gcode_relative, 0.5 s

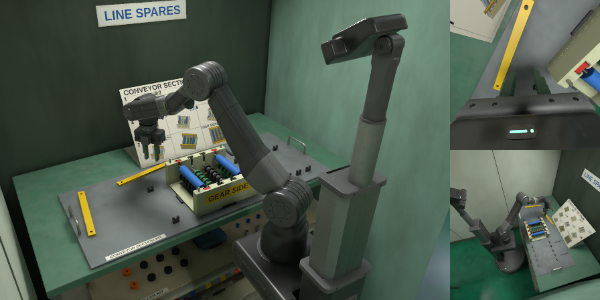R 642 229 113, 0 -1 -100, -71 -70 0, 36. Base. Camera -639 606 873, 76 -42 -49, -48 -88 1

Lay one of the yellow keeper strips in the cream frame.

G91 G1 X26.4 Y30.3 Z-31.3 A0.0 B0.2 C-20.5 S35.7
